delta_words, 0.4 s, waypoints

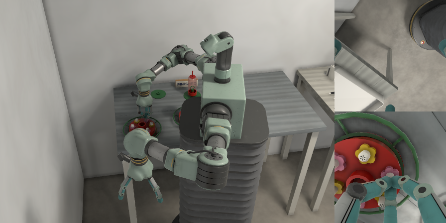R -148 1278 1629, 0 100 0, 92 0 40, 0, tips 0 -5 147, 6 5 148, -6 4 148. L -112 1035 883, 0 100 0, 11 0 99, 142, tips 0 82 147, 71 -41 147, -71 -41 147. Base. Camera 1352, -1 61 79, 100 2 0

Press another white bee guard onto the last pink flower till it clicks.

R left 1 down 23 tipaway 0t500506497i490493494m510494494 L down 1 near 2 tipaway 0 B500500500
